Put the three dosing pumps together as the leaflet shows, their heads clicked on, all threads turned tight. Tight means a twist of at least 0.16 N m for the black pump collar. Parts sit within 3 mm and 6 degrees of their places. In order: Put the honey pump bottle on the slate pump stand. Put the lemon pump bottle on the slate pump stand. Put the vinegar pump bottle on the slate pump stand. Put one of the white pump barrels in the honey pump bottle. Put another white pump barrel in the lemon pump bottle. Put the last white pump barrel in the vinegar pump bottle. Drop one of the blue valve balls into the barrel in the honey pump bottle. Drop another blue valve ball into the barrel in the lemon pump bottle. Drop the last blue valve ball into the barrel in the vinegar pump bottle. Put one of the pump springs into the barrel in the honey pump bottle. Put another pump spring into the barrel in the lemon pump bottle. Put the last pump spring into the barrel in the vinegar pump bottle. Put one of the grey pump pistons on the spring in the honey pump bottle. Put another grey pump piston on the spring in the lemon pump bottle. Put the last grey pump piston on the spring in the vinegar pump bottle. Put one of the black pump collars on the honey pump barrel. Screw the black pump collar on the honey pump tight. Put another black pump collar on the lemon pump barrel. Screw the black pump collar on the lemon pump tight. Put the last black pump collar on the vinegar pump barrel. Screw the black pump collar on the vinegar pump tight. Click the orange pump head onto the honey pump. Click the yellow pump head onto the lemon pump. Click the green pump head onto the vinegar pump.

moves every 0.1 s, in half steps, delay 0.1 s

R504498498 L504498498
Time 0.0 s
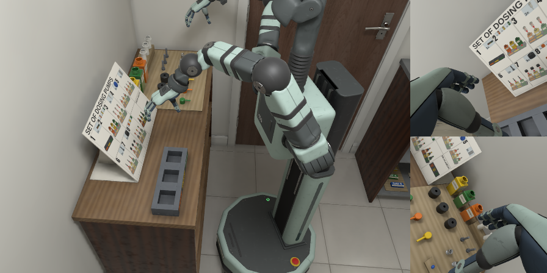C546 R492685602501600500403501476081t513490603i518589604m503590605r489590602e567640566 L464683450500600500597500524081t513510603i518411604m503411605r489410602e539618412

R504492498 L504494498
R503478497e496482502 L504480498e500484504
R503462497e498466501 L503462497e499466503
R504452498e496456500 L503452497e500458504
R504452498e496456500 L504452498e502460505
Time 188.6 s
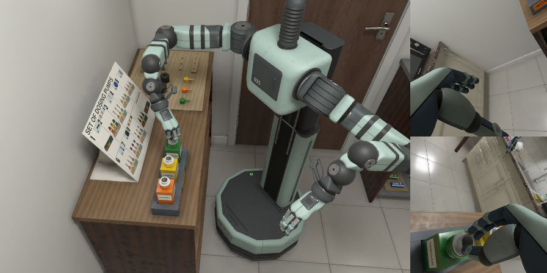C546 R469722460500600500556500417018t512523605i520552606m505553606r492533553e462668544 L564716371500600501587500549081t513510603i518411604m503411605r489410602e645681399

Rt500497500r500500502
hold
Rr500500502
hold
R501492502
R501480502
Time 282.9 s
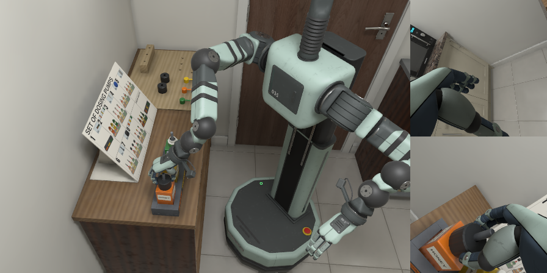C546 R465727414500600501400500500038t510513604i520564606m505563605r492536547e499648470 L580716353500600500586500551081t513510603i518411604m503411605r489410602e660681383

Rm499492498
hold
Rt512519496i499490498m500490497
Rt511524495i498488498m500488497
R503500501500512500500t511525494i498487498e519506483
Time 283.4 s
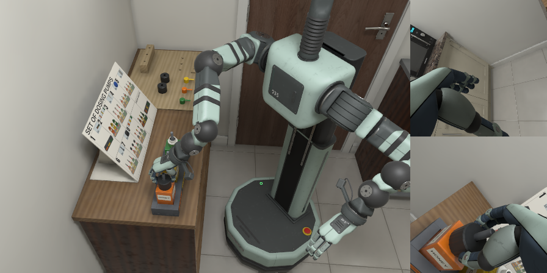C546 R465727414500600501400500505038t511513604i520564605m505563605r492536547e502648467 L580716353500600500586500551081t513510603i518411604m503411605r489410602e660681383

R503500501500522500500
R502500499500518500500t511524494
Rt513522495i498488498
Rt514521496i498490498m499489497
Rt513518496m499490497
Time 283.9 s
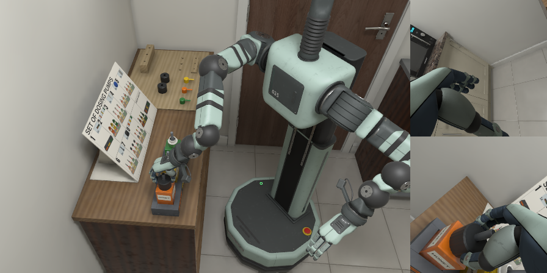C546 R465727414500600502401500515038t508514604i520564605m505564605r492536547e505650464 L580716353500600500586500551081t513510603i518411604m503411605r489410602e660681383

Rt510513498i498493499m500493498
Rt503504500i499498500m500498500e509496496
R501500502500498500500t501500500i500501500m501500500
R502498504500482500500t501500500m500501500e492480512
R502498504499464498500t501500500i500501500
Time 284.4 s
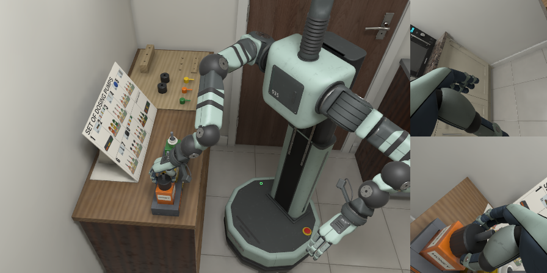C546 R465727414500600502401500512041t508512604i520565606m505565606r492536547e505649464 L580716353500600500586500551081t513510603i518411604m503411605r489410602e660681383

R499498503499438498500t500499500m500501500
R499498503498418501500t504507500i499496500m500496499r500497509
R500496504498428501500t505523496i499489498m500489497r500498507
R502496504498450501500t506536489i498482496m500482494r500499503
R501496502500474500500t503540485i498480495m500481493r500500498
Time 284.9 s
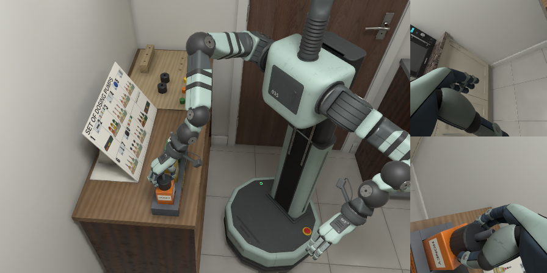C546 R465727414500600501411500455039t513513605i520565605m505564605r492534553e496638478 L580716353500600500586500551081t513510603i518411604m503411605r489410602e660681383

Rt500538486m500482494r500500498
Rt497535488i499482496m500484495r500500498
Rt496531490i499484497m500486496r500500498
Rt494525493i500488498m500489497
R498498501498500501500t492519496i500491499m501492498r500501498
Rt493514497i500493499m501494499r500501498
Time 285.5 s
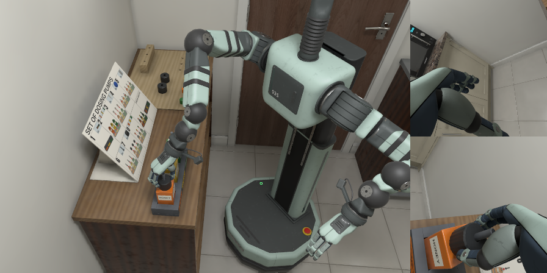C546 R465727414500600501414501449038t515514605i520565605m504564605r492534550e494637481 L580716353500600500586500551081t513510603i518411604m503411605r489410602e660681383

Rt495511498i500495499m501496499
R501498502500500500500t497509498i500497499m501497499r500501499
R501498502500502500500t497512498i500496500m501495499
R501498502500516500500t498518496i500492499m501492498
R502498504500530500500t499527493i499488498m500488497
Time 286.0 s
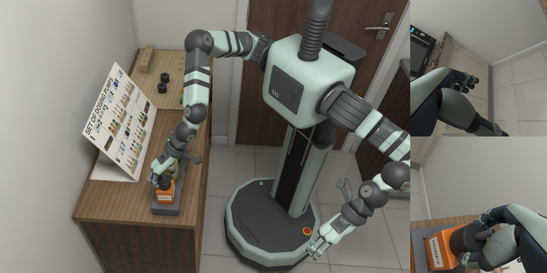C546 R465727413500600501413500451040t510513604i521565605m505564605r492536547e494638481 L580716353500600500586500551081t513510603i518411604m503411605r489410602e660681383

R502498504500536500500t501531491i498486497m500486496
R502498504500538500500t503529492
R502498505500524500500t505526494i498488498
R502498505t507523495i498490498m499488497
Rt509519497i498492499m499490498
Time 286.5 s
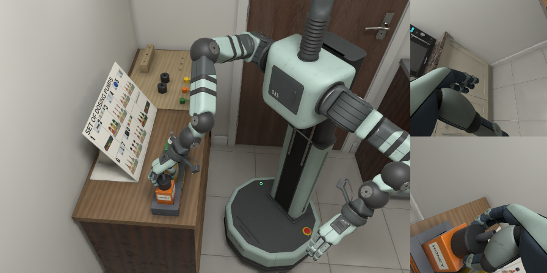C546 R465727413500600501403500477037t503514603i521563605m507565605r492536547e499640474 L580716353500600500586500551081t513510603i518411604m503411605r489410602e660681383

Rt509515498i498495499m499492498r500501499
R502498504500504500500t508511500i498497500m499494499
R502498504500514500500t508509500m499495499
R500498504500520500500m499494499r500500501
R500498504499516498500t509512498i499495499m499492498
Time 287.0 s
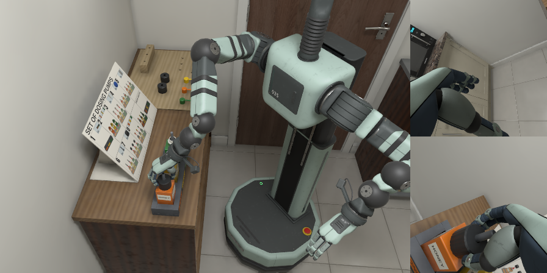C546 R465727414500600501402500481040t505513604i521564606m506566606r492537546e500641472 L580716353500600500586500551081t513510603i518411604m503411605r489410602e660681383

Rt506515498i499494499
R501500506500502500500t506517497m499490497
Rt506523495i498491498m499488496
R500500504500502500500t507525494i498490498m499487496r500500499
R500500504500512500500
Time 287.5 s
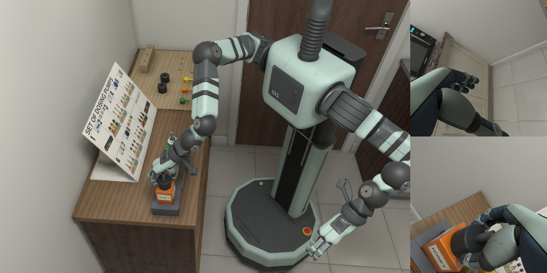C546 R465727413500600501401500487039t508513604i521563605m506565605r492537548e500642471 L580716353500600500586500551081t513510603i518411604m503411605r489410602e660681383

R502500505500522500500
R502500505500518500500t508523495
Rt509521496m499487497
Rt510519497i497492499m499489498
Rt510517497i497493499m499490498
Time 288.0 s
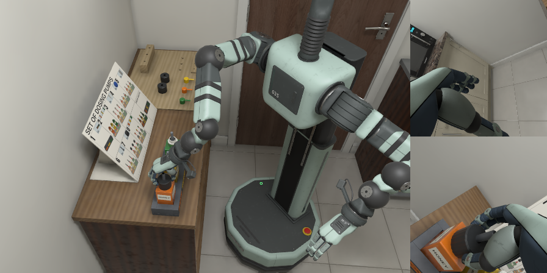C546 R465727413500600501400500498038t506514604i522563605m506566605r492537547e502644469 L580716353500600500586500551081t513510603i518411604m503411605r489410602e660681383

Rt508513498i498495499m499493498
R500500504t502504500i499498500m500497500
R500500504500498500500t499500500i500499500m501500500
R499498503500484500500t499500500i500499500m501501500
R501498502500468500500t499500500i500500499m500502500
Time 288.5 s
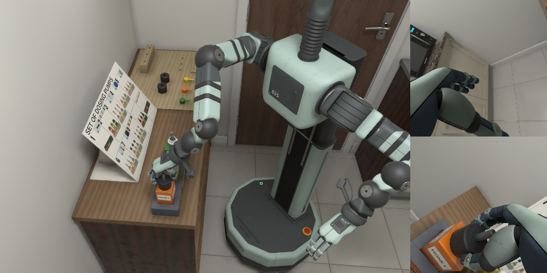C546 R465727414500600501400500495041t507513604i522565606m506566606r492537547e502644469 L580716353500600500586500551081t513510603i518411604m503411605r489410602e660681383

R501498502500446500500t499500500i500501500
R499496503500428500500t499498500i500503500m500503500
R497496503498420501500t502494499i499506500m500506499r500499502e453480571
R499496503498420501500t507500500i497497500m499497499r500497509
R499496503498436501500t506500501i498494500m499495500
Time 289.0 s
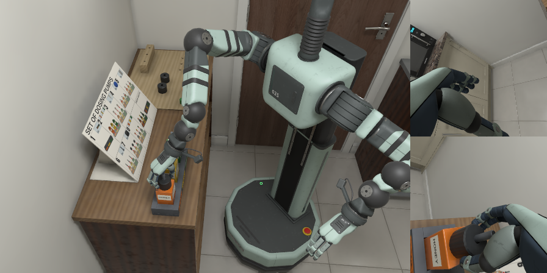C546 R465727414499600501420500440049t507509604i522569605m506571605r492536548e493637482 L580716353500600500586500551081t513510603i518411604m503411605r489410602e660681383

R501496502499456498500t504500501i499495500m500495500
R501498502499478498500i500499500m500495500
Rt501509499i499496499m500497499
Rt502524496i499489498m500491498r500500498
Rt503537489i498482496m499485495
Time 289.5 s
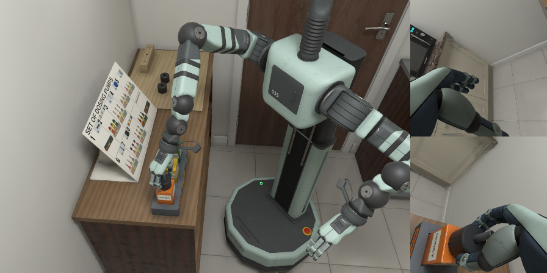C546 R465727413500600500440500420041t512510605i520564605m505564605r492534555e489636490 L580716353500600500586500551081t513510603i518411604m503411605r489410602e660681383

Rt504538487i498481495m499483494r500500497
Rt504538486i498479494m499481493
Rt503535489i498480495m500482494r500500498
Rt502531491i498483496m500485495r500500498
R501498502500502500500t501525494i498486497m500488497r500500498
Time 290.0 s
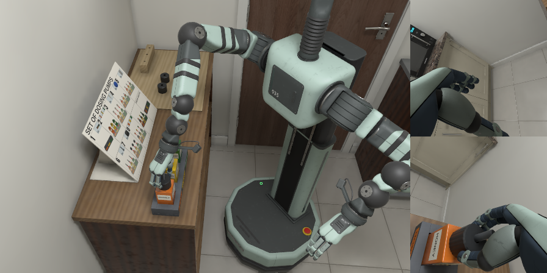C546 R464727414500600500440500420038t513513605i521563605m505563605r492534552e489636490 L580716353500600500586500551081t513510603i518411604m503411605r489410602e660681383

R501498502500506500500t501519496i498490498m500492498r500500498
R501498502500528500500t501513498i499492499m501494499r500500498
R501500502500552500500t501510499i499494499m501496499r500501498
R502500504500564500500t503508499i499495499m500496499r500501498
R502500505501564502500t505511499i499494499m499493498
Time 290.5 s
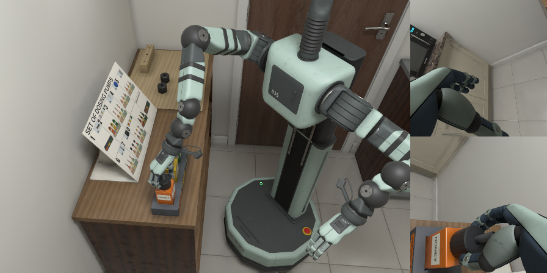C546 R465726413500600500421501439039t509512604i521562605m506565605r492534549e491636485 L580716353500600500586500551081t513510603i518411604m503411605r489410602e660681383

R501500506501542502500t507516498i499493499m499490498r500501499
Rt505524495i498491498m499486496
R499502507t504525494i499492498m499485496r500501499
Rt504523495m499486496
Rt504520496i499494499m499488497
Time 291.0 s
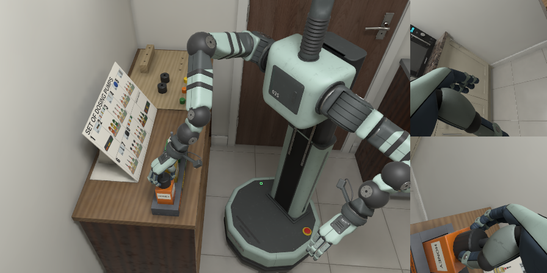C546 R465726413500600500408500460035t512514604i520558605m506564605r492536547e496638478 L580716353500600500586500551081t513510603i518411604m503411605r489410602e660681383

R501502506500502500500t504516497i499496499m499491498r500501500
R501502506500512500500t503514498i499497500m498492498
R501502506501520497500t503512498i499498499m498493498
R499502507501516497500t504511499i499498500
R499504507t505510499m499493499
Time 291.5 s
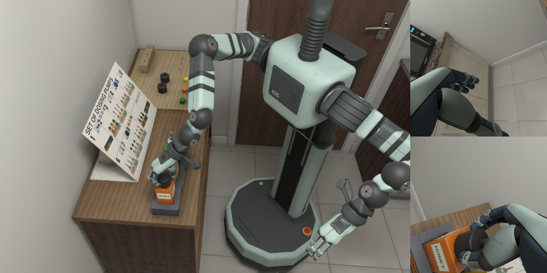C546 R465726413500600500405500469035t512514604i520558604m506565605r492537547e497639476 L580716353500600500586500551081t513510603i518411604m503411605r489410602e660681383

Rt501509499m499490498
Rt499507499m499493499
Rt499505499m500496499
Rt500502500i500501500m500499500
R501504506502494499500t501500500m500501500
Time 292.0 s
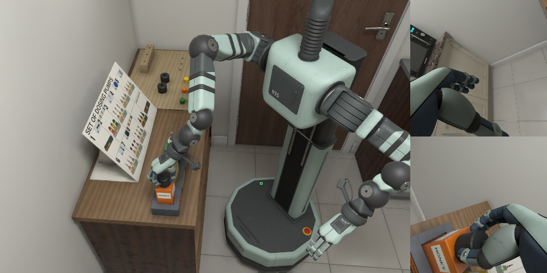C546 R465726413500600500404500470033t515516604i520557605m506565605r492537547e497639476 L580716353500600500586500551081t513510603i518411604m503411605r489410602e660681383

R501502506500478500500t500499500
R498500505500458500500i500501500m500501500
R497500503500430500500t499499500i500501500m500501500e463490558
R499498503500404500500t498497500i500503500m500503500
R500498504500394500500t497493500i500510500m500507500r500499502
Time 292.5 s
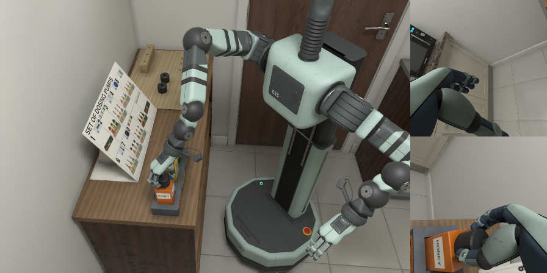C546 R464727413500600501424501435038t517513605i520560605m506566605r492537547e493637483 L580716353500600500586500551081t513510603i518411604m503411605r489410602e660681383

R501496502498396501500t496500500i500502500m500498500r500497509
R501496502496414502500t497501500i500501500m500495500
R501496502498440501500t498502500i500500501m500495500r500499506
R503498501500468500500i500501500m500495500
Rt500514498i499493499m500496499r500500499
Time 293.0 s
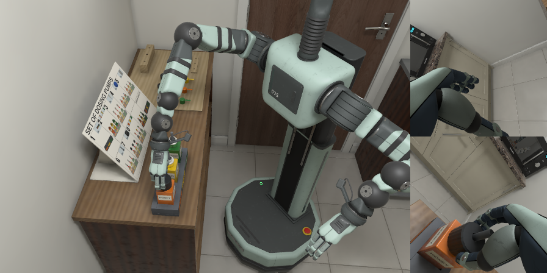C546 R464727413499600501488501401043t513510605i520567606m506565605r492534556e486639494 L580716353500600500586500551081t513510603i518411604m503411605r489410602e660681383

Rt502528493i499486497m499489497r500500497
Rt504540486i498480495m499483494
R501498502497502499500t504536488i498482496m499485495
Rt504528492i498484497m500487496r500500498
Rt504526493i499485497r500500498
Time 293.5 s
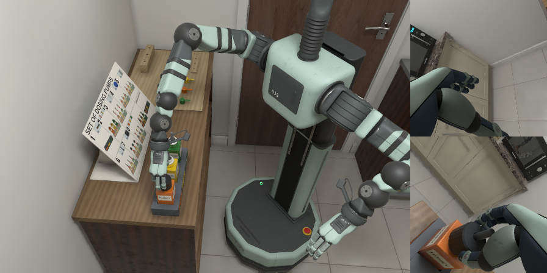C546 R465727413500600500490500401038t511514604i520565605m505564605r492534553e485639495 L580716353500600500586500551081t513510603i518411604m503411605r489410602e660681383

Rt504525494i499486498m500488497r500500498
R501498502500502500500t504524494m500489497r500500498
R502498504500506500500t504522495i498488498m500491497r500500498
R502498504500528500500t503518496i498489498m500492498r500500498
R502498504500552500500t504516497i499491498m500493498r500501498e507492492
R501498502498564501500t505515498i499491499
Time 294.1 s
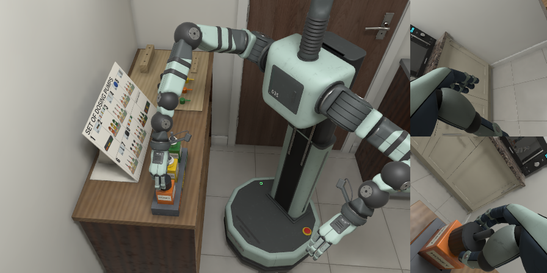C546 R464727414500600500481500402039t510514604i520565605m505564605r492534549e486638494 L580716353500600500586500551081t513510603i518411604m503411605r489410602e660681383

R501498502498570501500t510516498
R503498501500570500500t510517497i498490499r500501499
R504500500500564500500
R504500500500540500500t508515497i498489498m500497500
R503502501500514500500t507510499i498490499m500499501r500501499
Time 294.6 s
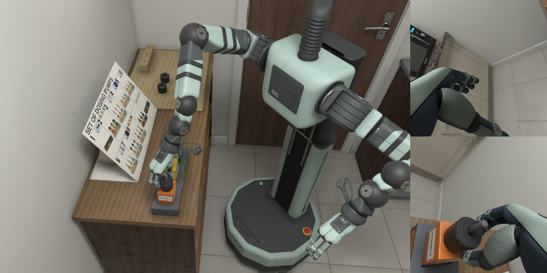C546 R464726414500600500427500431031t511518604i520565606m505558603r492536547e491636487 L580716353500600500586500551081t513510603i518411604m503411605r489410602e660681383

Rt506506500i499493499m500501501
R502502499500500500500t505504500i500495499m500503501
R504502498500502500500t503501500i500497499m500504501r500500501
R504504498500512500500t503501500r500499502
R504504498500518500500t502501500i500498500m500503500r500498503
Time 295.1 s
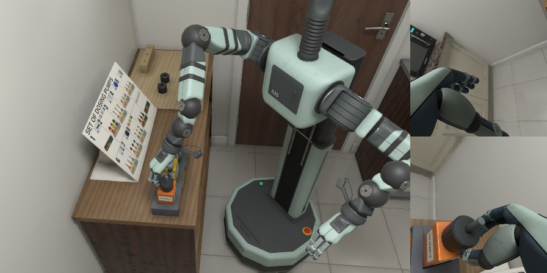C546 R464726414499600500422500437031t512518604i519562605m505559604r492536547e492636485 L580716353500600500586500551081t513510603i518411604m503411605r489410602e660681383

R504502500499514498500t502501500i500499500m500502500r500498504
R504500500
Rt504503500i500498500
Rt505505500i500497500m500498500
Rt504505500i500498500
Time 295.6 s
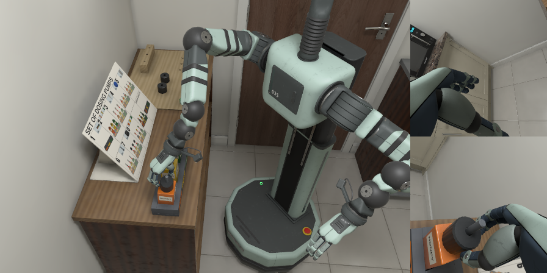C546 R464726414500600500417500445034t510516604i519562605m505562605r492534551e493637483 L580716353500600500586500551081t513510603i518411604m503411605r489410602e660681383

Rt501501500i500499500m500499500
Rt500499500i500501500m500502500
hold
Rt501498500i500502500m500503500
hold
Rt501496500i500504500m500504500
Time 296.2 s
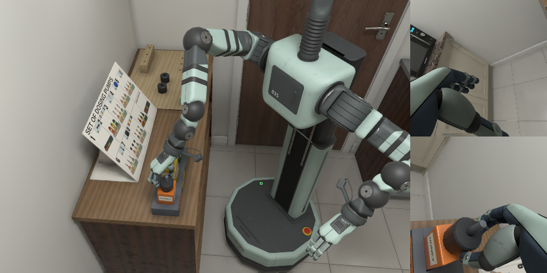C546 R464726414500600500417500445037t509514604i519564606m505563605r492534551e493637483 L580716353500600500586500551081t513510603i518411604m503411605r489410602e660681383

Rt502493500i500507500m500507500r500500501
Rt503490500i500508500m500509500r500500503
Ri500506500
Rt501497500r500500503
hold
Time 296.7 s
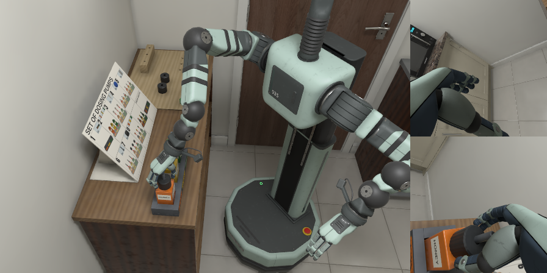C546 R465726413500600500417500445056t512504604i520572606m505572605r492534554e493637483 L580716353500600500586500551081t513510603i518411604m503411605r489410602e660681383

Rt500501500
R501484502
R501468502
R502450504
R501438506
R499434512500504500500
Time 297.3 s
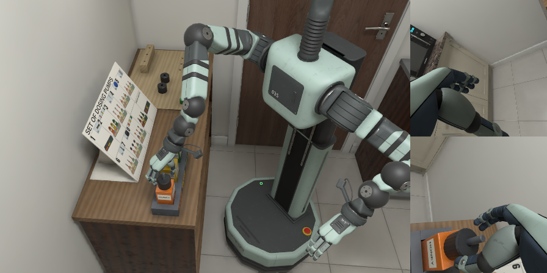C546 R465720413500600500417500445056t512505604i520573606m505573605r492534555e494633484 L580716353500600500586500551081t513510603i518411604m503411605r489410602e660681383

R500442524500510500500e507472521
R495452557500520500500e499470538
R489462588500528500500
R487476604500532500500
R486488611500534500500i500501499m500501500
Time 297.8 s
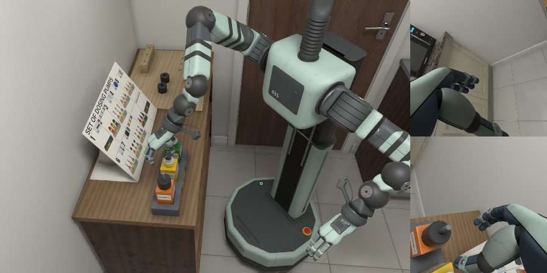C546 R463706425500600500410500457056t512505604i520573606m505573605r492534555e495623494 L580716353500600500586500551081t513510603i518411604m503411605r489410602e660681383

R486496611502534499500
R486500611502534499500i500501500
R486506611500534500500
R486510611500534500500t500499500
R486514611502534499500e488506556
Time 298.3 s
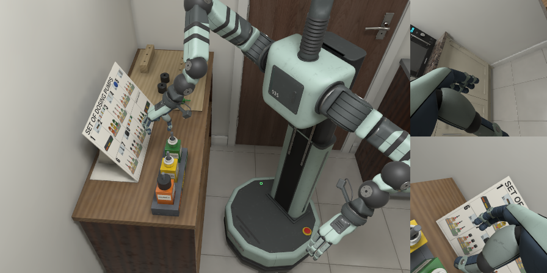C546 R459705455500600500401500488057t512505604i520574605m505574605r492534555e493618511 L580716353500600500586500551081t513510603i518411604m503411605r489410602e660681383

R487516609502536499500
R487520609500536500500
R487522609500534500500i500501500
R487524609502534499500e499506551
R488526610502534499500m500501500e506498539
